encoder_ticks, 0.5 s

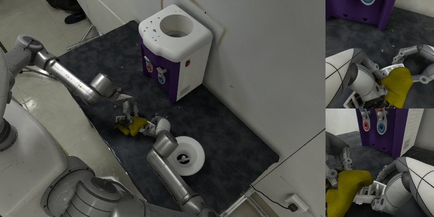R joints 27 48 -72 116 9 -36 91, 489 -46 28, -13 56 -82, 97 23 0, 38, tips 14 22 134, 25 77 135, 7 75 135, -11 71 131. L joints 44 51 -83 124 33 -48 119, 460 33 58, -35 -64 -68, -86 -5 50, 8, tips 15 -30 136, 26 -54 136, 10 -56 138, -11 -50 131. Torso joints 756. Base. Camera 100 -424 1088, 41 32 -85, 64 -77 1
2358,2589,1229,3368,2145,1644,3087,38,14,22,134,25,77,135,7,75,135,-11,71,131,2552,2628,1104,3461,2424,1502,3405,8,15,-30,136,26,-54,136,10,-56,138,-11,-50,131,756,0,0,2048

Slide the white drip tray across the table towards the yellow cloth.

2358,2590,1229,3368,2146,1645,3087,23,16,38,131,24,68,134,7,71,134,-11,70,131,2517,2665,1110,3483,2403,1515,3393,0,21,-74,117,19,-32,125,5,-41,129,-11,-52,132,756,0,0,2048
